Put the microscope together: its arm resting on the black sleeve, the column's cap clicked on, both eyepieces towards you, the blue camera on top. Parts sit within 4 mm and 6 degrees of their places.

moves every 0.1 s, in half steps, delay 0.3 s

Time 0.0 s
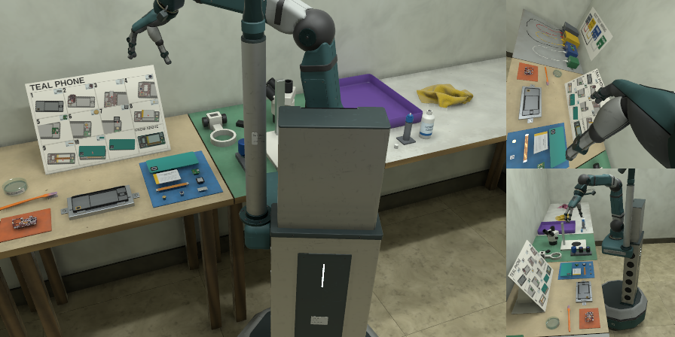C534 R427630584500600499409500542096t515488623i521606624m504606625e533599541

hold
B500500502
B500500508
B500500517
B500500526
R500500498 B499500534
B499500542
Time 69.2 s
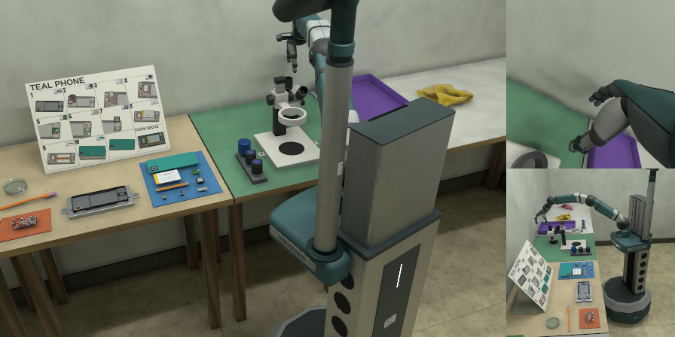C534 R535690712500600500491500600084t515497624i521596626m504596625e550635596

hold
R500512500
R500528500
R500546500
R498556500
R498560500
R500552498
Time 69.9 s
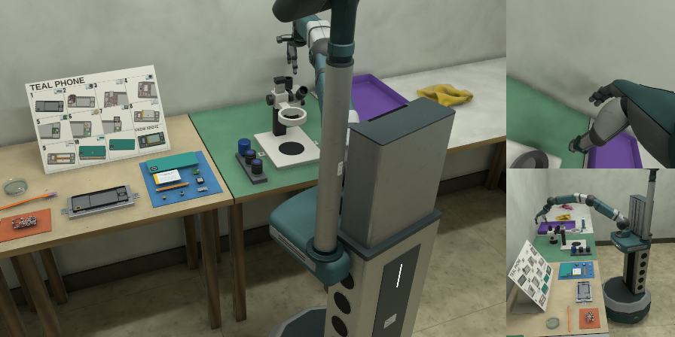C534 R536692712500600500491500600084t515497624i521596626m504596625e550635596

R503534493
R506516487
R503494493
R500476502
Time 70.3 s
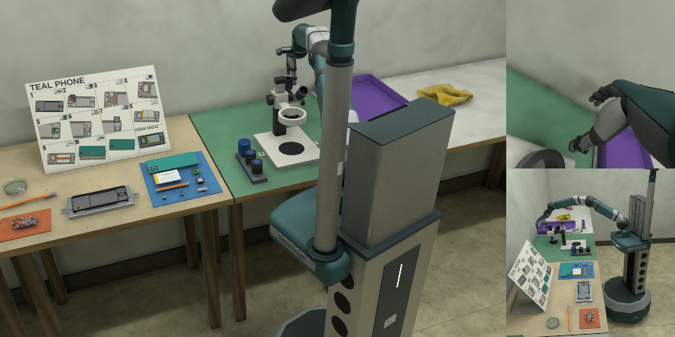C534 R535704712500600500491500600084t515497624i521596626m504596625e550637597

R499466504
R498460502
R498458500
R498456500
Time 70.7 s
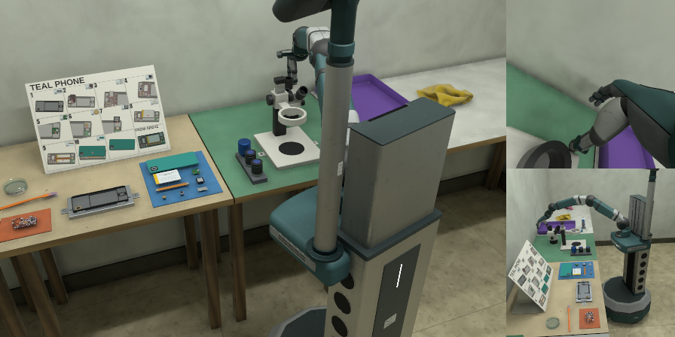C534 R536704711500600500491500600084t515497624i521596626m504596625e550636596

R494450499500498500500
R481442495500496498500
R456446491500492500500
R431458486500490500500
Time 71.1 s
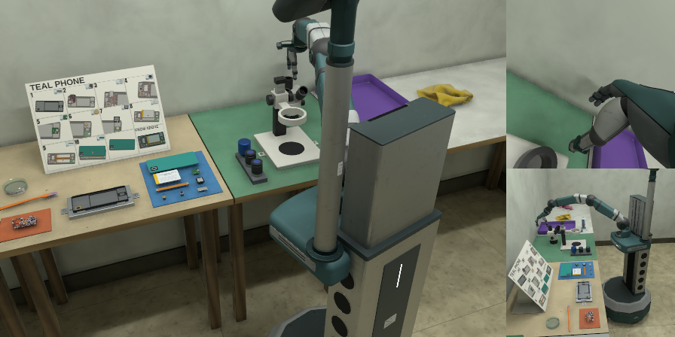C534 R536695711500600500491500600084t515497624i521596626m504596625e550635595

R422488485500488500500
R429516486500490500500
R450530490500494500500
R468526493500496500500
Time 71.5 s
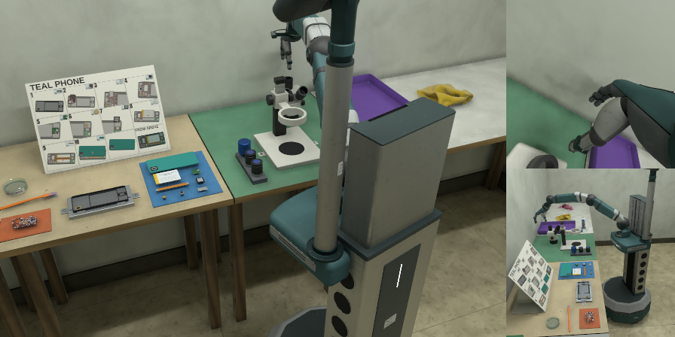C534 R527685710500600500486500599084t515497624i521596626m504596625e547633594

R485516496
hold
R496500499
R498498498500500500500
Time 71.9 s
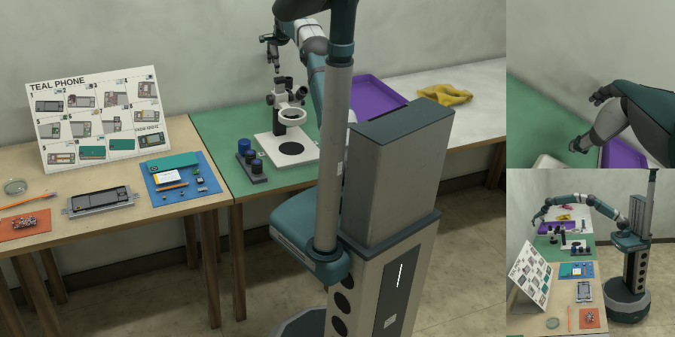C534 R517689708500600500481500598084t515497624i521596626m504596625e543633593

hold
hold
hold
R511494504500502500500
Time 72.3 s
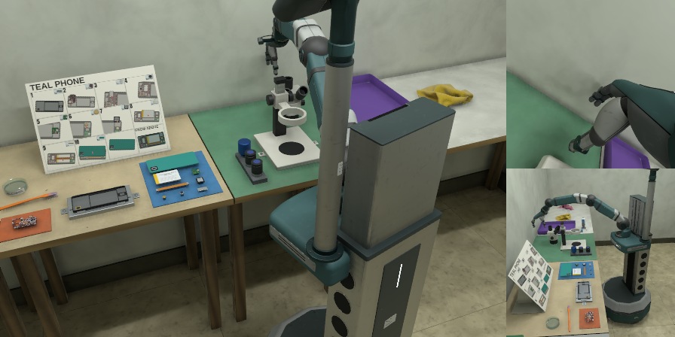C534 R516690707500600500480500598084t515497624i521596626m504596625e543633593

R526486508500504500500
R549484512500508500500
R565486513500510500500
R572498516500512500500
R566510515500510500500
R549516512500508500500
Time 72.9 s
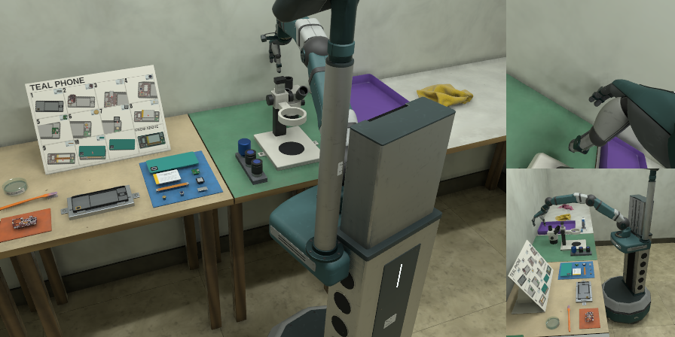C534 R521687709500600500483500599084t515497624i521596626m504596625e545633593

R534514508
R517508503500502500500
R508504501
hold
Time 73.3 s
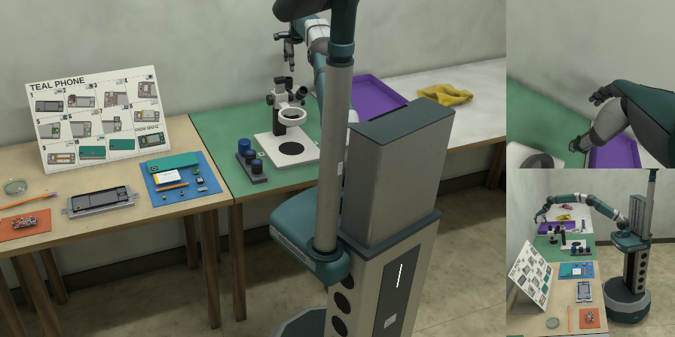C534 R533689712500600500490500600084t515497624i521596626m504596625e549635595

hold
hold
hold
hold
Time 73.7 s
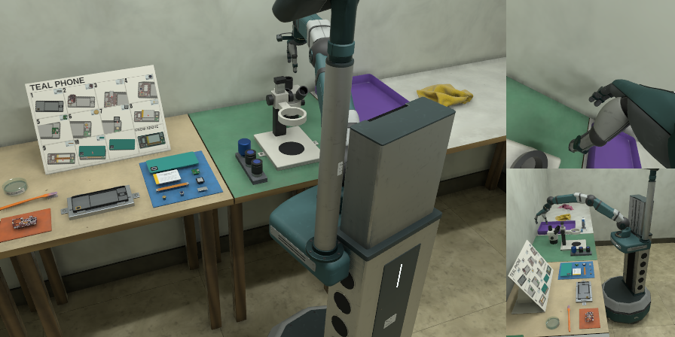C534 R536690712500600500491500600084t515497624i521596626m504596625e550635595

R500514500
R500528502
R502546502
R500554500
R500558498
R498552498
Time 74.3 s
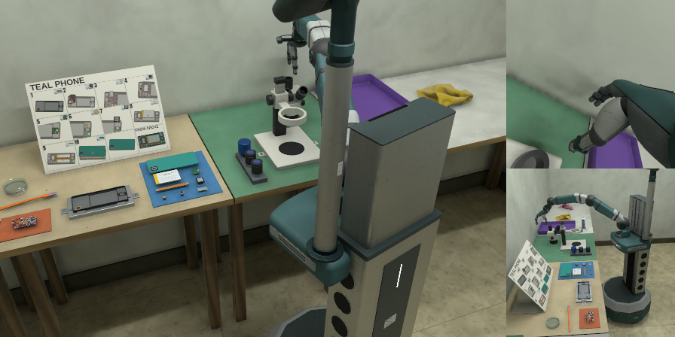C534 R536692712500600500491500600084t515497624i521596626m504596625e550635596

R503536493
R504518489500500500500
R503492493
R498476502
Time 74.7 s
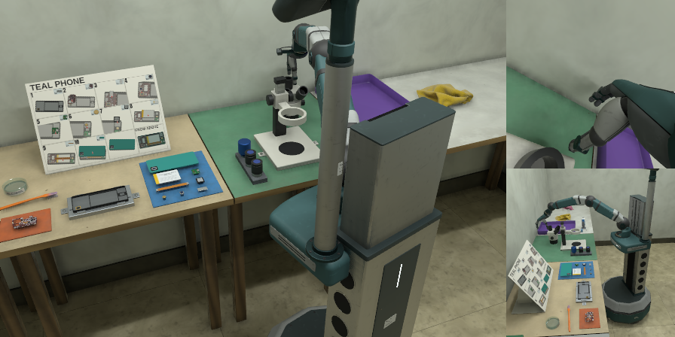C534 R536703712500600500491500600084t515497624i521596626m504596625e550637597

R499466504
R498460502
R498456500
R498456498
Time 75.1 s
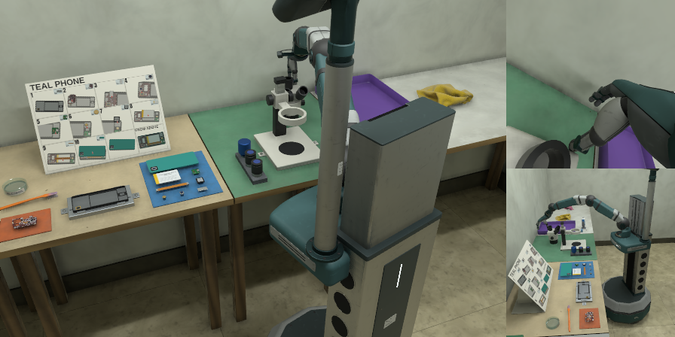C534 R536704711500600500491500600084t515497624i521596626m504596625e550636596

R491452497500498500500
R481444497500496498500
R456444491500492498500
R433458487500490500500
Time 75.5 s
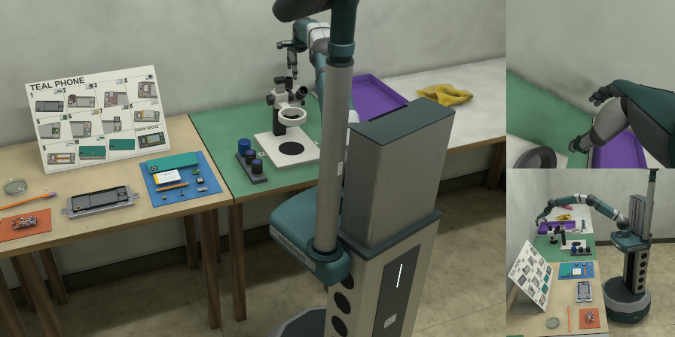C534 R536695711500600500491500600084t515497624i521596626m504596625e550634595

R422488483500490500500
R429516486500490502500
R448530491500492500500
R468526493
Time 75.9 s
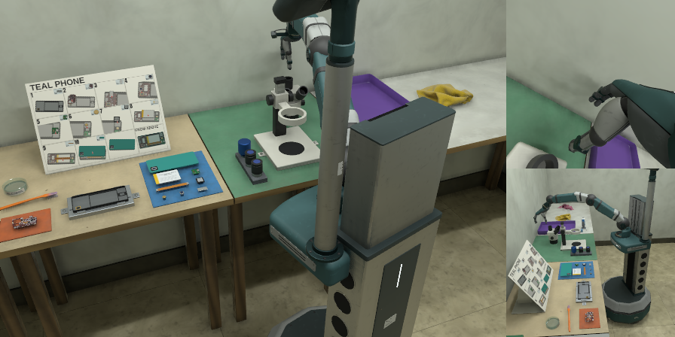C534 R528685710500600500486500599084t515497624i521596626m504596625e547633594

R485516496
hold
R496502499500500500500
hold
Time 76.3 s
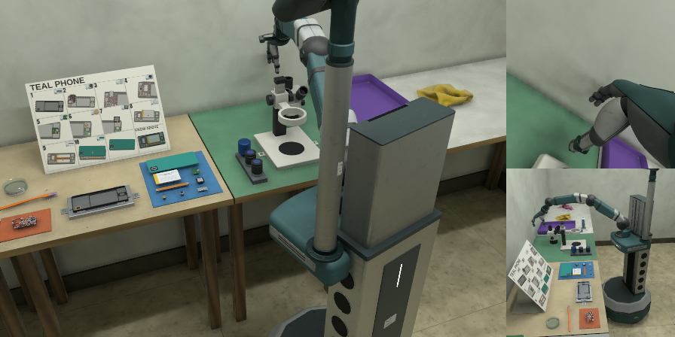C534 R517689707500600500480500598084t515497624i521596626m504596625e543633593

hold
hold
hold
R511492504500502500500
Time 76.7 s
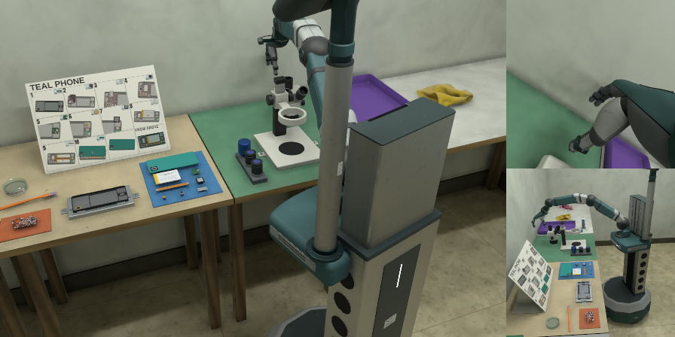C534 R516690707500600500480500598084t515497624i521596626m504596625e543633593

R526486508500504500500
R549482512500508500500
R565486513500510500500
R570498516500510500500
R566512515500510500500
R549516512500508500500
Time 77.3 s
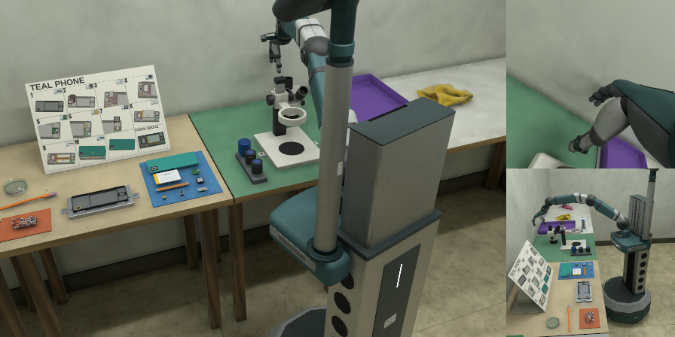C534 R521687709500600500483500599084t515497624i521596626m504596625e545633593

R534512508
R517508505
R509504503
R504500499500500500500
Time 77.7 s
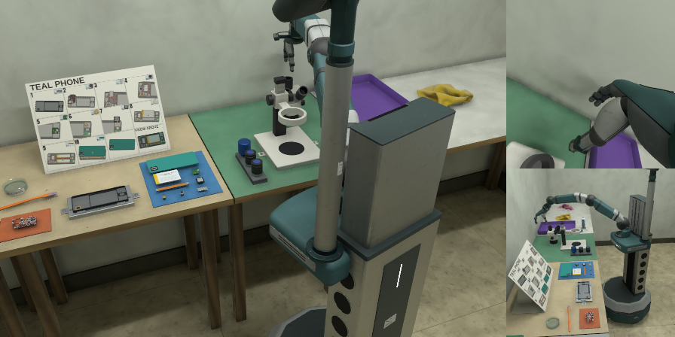C534 R533689712500600500490500600084t515497624i521596626m504596625e549635595

hold
hold
hold
hold
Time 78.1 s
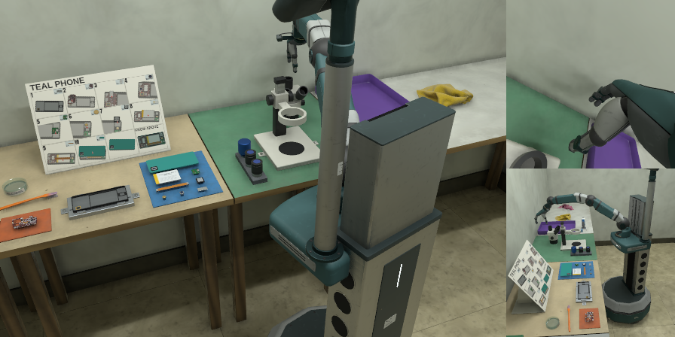C534 R536690712500600500491500600084t515497624i521596626m504596625e550635595

R500514500
R500530500
R502546500
R500554500
R500558500
R500552498
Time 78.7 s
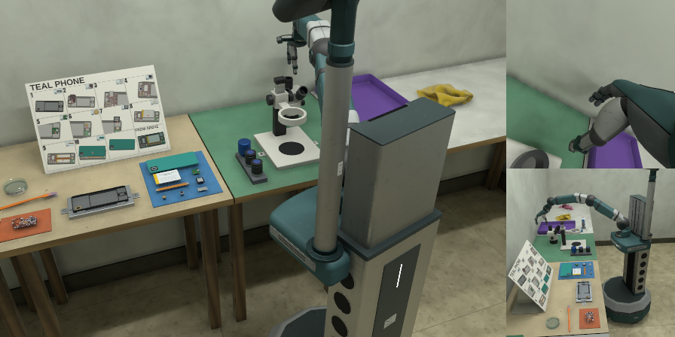C534 R536692712500600500491500600084t515497624i521596626m504596625e550635596

R503536493
R504516487
R501494494
R498476502
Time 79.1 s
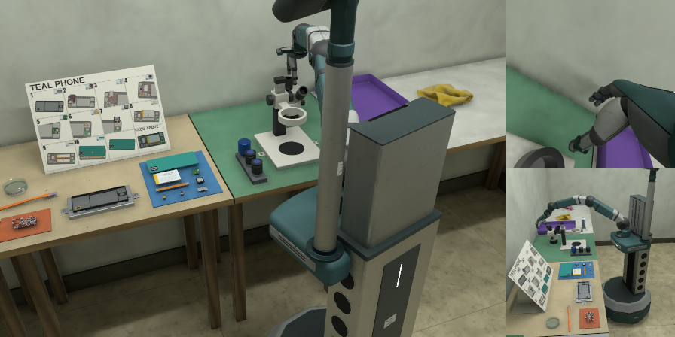C534 R536704712500600500491500600084t515497624i521596626m504596625e550637597

R499466504
R500460502
R498456500
R496456501
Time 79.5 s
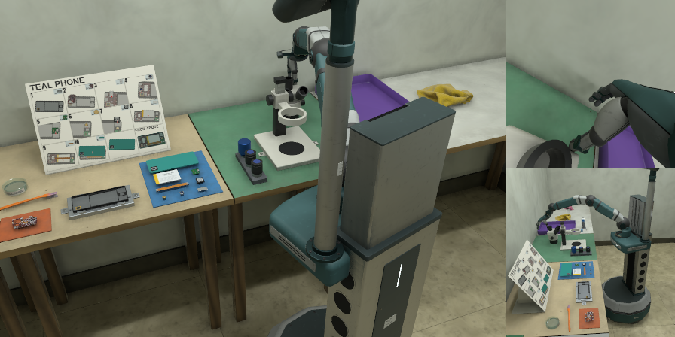C534 R536704711500600500491500600084t515497624i521596626m504596625e550635596

R489450498500498500500
R483444497500496500500
R458446491500492500500
R433458487500490500500
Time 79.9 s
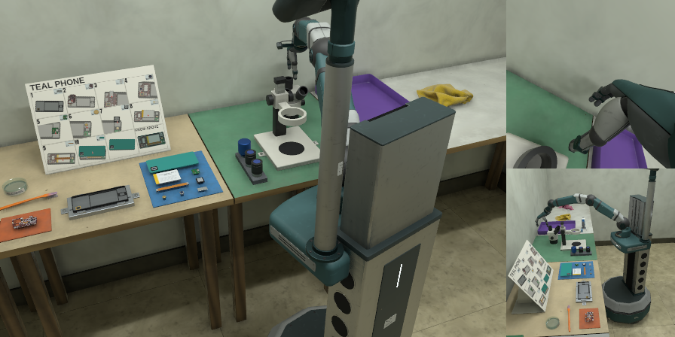C534 R536695711500600500491500600084t515497624i521596626m504596625e550634595

R420486485500488500500
R429516486498490500500
R450530490498494500500
R468528493500496500500
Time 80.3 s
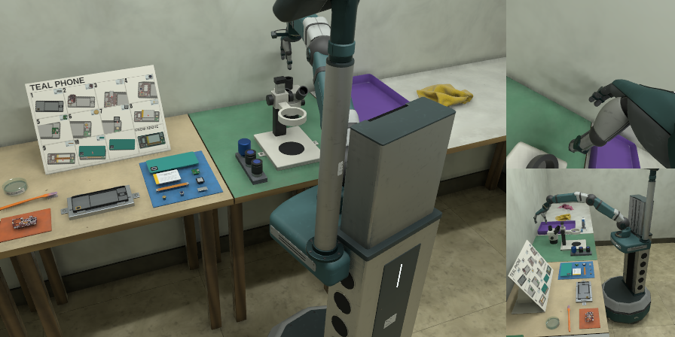C534 R528685710500600500486500599084t515497624i521596626m504596625e547633594

R485516496
hold
R496500499
hold
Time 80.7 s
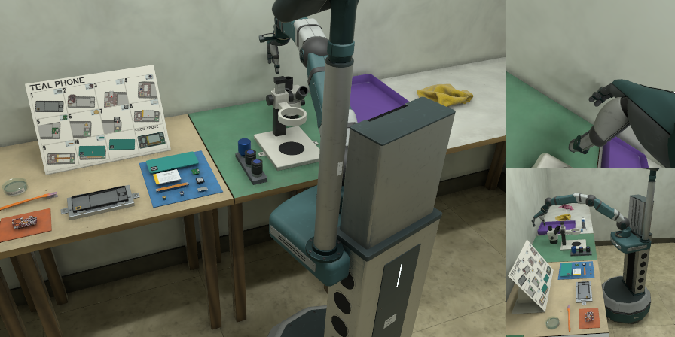C534 R517689707500600500481500598084t515497624i521596626m504596625e543633593

R498500500500500500500
hold
hold
hold
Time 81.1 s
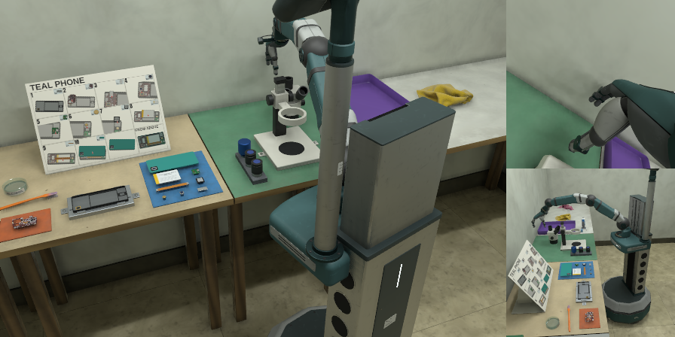C534 R516689707500600500480500598084t515497624i521596626m504596625e543633593

R513492502500502500500
R525486506500504500500
R549482512500508500500
R566486515500510500500
